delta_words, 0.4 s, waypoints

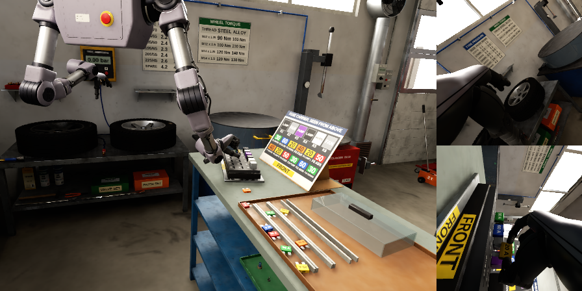R 132 424 1290, 89 43 15, 0 -34 94, 14, tips 16 26 109, 22 64 110, 5 45 62, -12 44 56, -28 41 51. L -618 198 1541, 0 88 48, -25 46 -85, 96, tips 15 12 123, 26 -105 124, 5 -106 125, -16 -106 122, -40 -102 103. Base. Camera 508, 2 29 96, 100 -5 0

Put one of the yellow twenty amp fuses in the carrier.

R left 1 down 12 near 1 tipaway 0 close 14t502511496i499490495m500500501r500500500l500500500 L right 0 B500500500
